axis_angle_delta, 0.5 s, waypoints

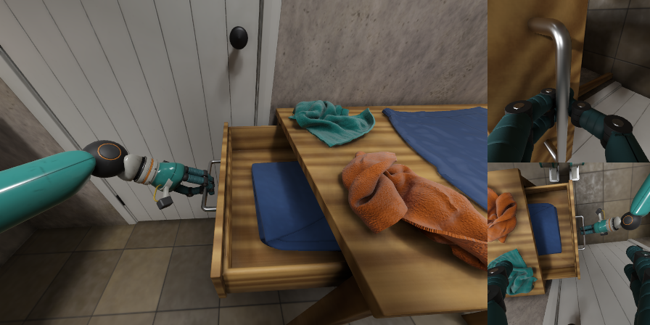R 440 22 1171, 0 1 -100, 0 100 1, 126, tips 0 -75 146, 12 74 147, -12 74 147. L 495 98 698, 25 -71 -66, -3 67 -74, 0, tips 0 -1 142, 12 -3 145, -12 -5 146. Base. Head 0 40. Camera 194 -1 1048, 77 0 -64, 0 -100 0

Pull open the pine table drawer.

right position: -0.1 0.1 0.0; rotation: -0.02 -1.00 -0.06 0.9
left position: -0.3 4.1 0.0; rotation: 0.09 0.00 1.00 0.3; thumb: 0.0 -1.8 -1.3; index: 0.0 1.7 -0.9; middle: 0.0 2.0 -1.0
base: 0.0 0.0 0.0
head: 0.4 -0.2
